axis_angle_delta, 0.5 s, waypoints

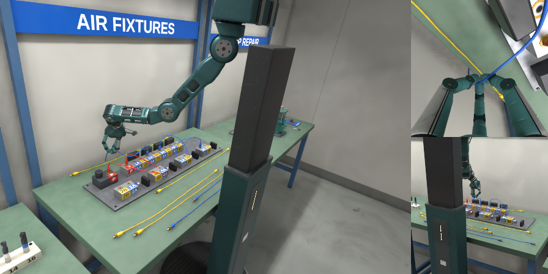R 541 193 84, 19 12 -98, -38 92 4, 3, tips 0 -10 153, 9 5 153, -8 5 152. Base. Camera -463 875 730, 50 -76 -41, -80 -59 12

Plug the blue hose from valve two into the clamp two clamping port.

position: 2.2 0.4 6.0; rotation: -0.49 -0.86 -0.12 4.4; gripper: 0.3; thumb: 0.0 -0.1 0.0; index: 0.0 0.0 0.0; middle: 0.0 0.1 0.0
base: -0.1 0.0 0.0
